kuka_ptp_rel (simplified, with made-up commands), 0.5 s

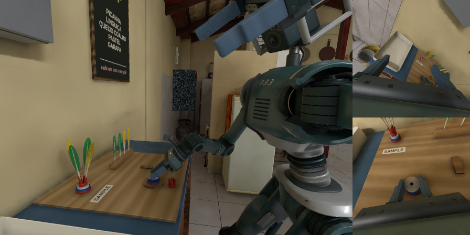R joints 24 15 -53 110 -7 -75 -133, 490 -16 52, 75 16 -64, 21 -98 -1, 36. L joints 87 112 -29 133 108 -80 -124, 302 378 467, 82 -3 -57, 22 -91 36, 110. Torso joints 375. Base. Camera 314 648 396, 13 -98 -16, -99 -14 3

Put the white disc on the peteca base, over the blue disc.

R: PTP_REL {A1 -0.54, A2 0.21, A3 -0.38, A4 -1.03, A5 -0.61, A6 1.43, A7 0.60}
R: GRIP(31.6)
